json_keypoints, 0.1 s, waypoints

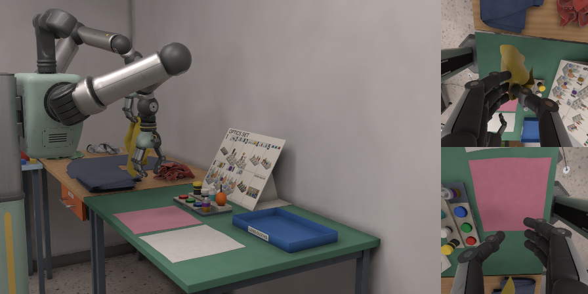R 367 -133 174, 1 0 -100, -100 -1 -1, 33, tips 0 -26 145, 23 24 147, 0 25 147, -23 24 147. L 432 143 335, 4 0 -100, 100 2 4, 0, tips 0 4 142, 23 -14 147, 0 -13 148, -23 -14 146. Base. Camera -323 -1808 566, 50 85 -17, 86 -51 0
{"right": {"points": [366.0, -133.4, 293.8, 393.2, -132.7, 174.0, 340.0, -133.4, 173.7], "thumb": [0.0, -25.9, 145.1], "index": [23.0, 24.1, 146.9], "middle": [0.0, 24.9, 147.0], "ring": [-23.0, 24.2, 146.7]}, "left": {"points": [427.8, 143.6, 454.5, 442.4, 143.6, 335.0, 422.5, 143.2, 334.2], "thumb": [0.0, 3.7, 141.5], "index": [23.0, -14.2, 146.6], "middle": [0.0, -12.7, 148.5], "ring": [-23.0, -14.0, 146.4]}, "base": [0.0, 0.0, 0.000]}

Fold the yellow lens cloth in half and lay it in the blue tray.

{"right": {"points": [366.4, -133.1, 293.9, 393.7, -132.3, 174.0, 339.8, -133.6, 173.9], "thumb": [0.0, -25.0, 145.0], "index": [23.0, 23.4, 146.8], "middle": [0.0, 25.6, 147.0], "ring": [-23.0, 23.6, 146.6]}, "left": {"points": [432.1, 139.7, 451.8, 446.8, 139.7, 332.3, 426.8, 139.4, 331.5], "thumb": [0.0, -0.6, 139.4], "index": [23.0, -14.1, 146.4], "middle": [0.0, -4.4, 145.1], "ring": [-23.0, -14.2, 146.5]}, "base": [0.0, 0.0, 0.001]}
